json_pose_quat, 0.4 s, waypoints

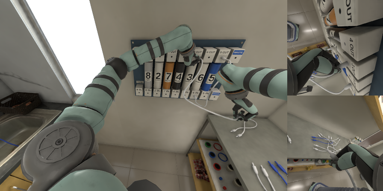R 527 -81 1175, 5 0 -100, -14 -99 0, 0, tips 15 36 103, 14 42 104, 6 38 52. L 652 172 1354, 91 -40 -10, 6 -11 99, 1, tips 10 -31 106, 18 -48 105, 6 -42 107. Base. Head 40 36. Camera 61 50 1510, 61 52 -60, 64 -77 -2
{"right": {"position": [0.527, -0.081, 1.175], "rotation": [0.000, -0.997, 0.072, -0.025], "gripper": 0.000, "thumb": [0.015, 0.036, 0.103], "index": [0.014, 0.042, 0.104], "middle": [0.006, 0.038, 0.052]}, "left": {"position": [0.652, 0.172, 1.354], "rotation": [0.548, 0.636, 0.381, 0.389], "gripper": 0.001, "thumb": [0.010, -0.031, 0.106], "index": [0.018, -0.048, 0.105], "middle": [0.006, -0.042, 0.107]}, "base": [0.000, 0.000, 0.000], "head": [0.698, 0.629]}

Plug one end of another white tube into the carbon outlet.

{"right": {"position": [0.527, -0.080, 1.175], "thumb": [0.022, 0.057, 0.093], "index": [0.019, 0.022, 0.093], "middle": [0.006, 0.037, 0.053]}, "left": {"position": [0.667, 0.184, 1.349], "rotation": [0.543, 0.634, 0.387, 0.392], "gripper": 0.000, "thumb": [0.016, -0.062, 0.092], "index": [0.017, -0.031, 0.098], "middle": [0.005, -0.029, 0.100]}, "head": [0.698, 0.631]}
